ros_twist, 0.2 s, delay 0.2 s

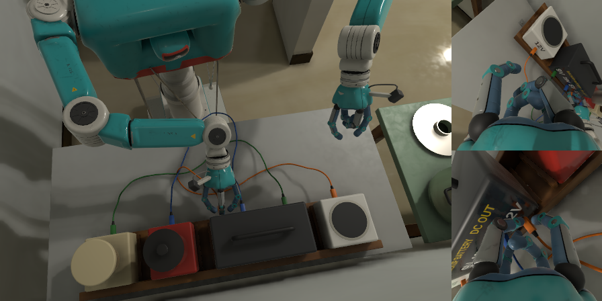R 616 32 64, 75 -13 -65, -64 12 -76, 0, tips 0 -15 123, 20 0 123, 0 -17 79, -20 0 123. L 538 377 188, 66 -6 -75, 75 -5 66, 0, tips 0 -18 96, 21 0 123, 0 16 68, -21 0 123. Base. Camera 724 9 840, -32 9 -94, 26 97 1

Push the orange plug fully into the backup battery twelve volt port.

right_twist: {linear: {x: -0.025, y: 0.006, z: -0.002}, angular: {x: 0.00, y: 0.00, z: 0.00}}
right_gripper: {position: 0.000}
right_thumb: {thumb_x: 0.000, thumb_y: 0.000, thumb_z: 0.000}
right_index: {index_x: 0.000, index_y: 0.000, index_z: 0.000}
right_middle: {middle_x: 0.000, middle_y: 0.000, middle_z: 0.000}
right_ring: {ring_x: 0.000, ring_y: 0.000, ring_z: 0.000}
left_twist: {linear: {x: 0.000, y: 0.000, z: 0.000}, angular: {x: 0.00, y: 0.00, z: 0.00}}
left_gripper: {position: 0.000}
left_thumb: {thumb_x: 0.000, thumb_y: 0.000, thumb_z: 0.000}
left_index: {index_x: 0.000, index_y: 0.000, index_z: 0.000}
left_middle: {middle_x: 0.000, middle_y: 0.000, middle_z: 0.000}
left_ring: {ring_x: 0.000, ring_y: 0.000, ring_z: 0.000}
cmd_vel: {linear: {x: 0.000, y: 0.000}, angular: {z: 0.00}}
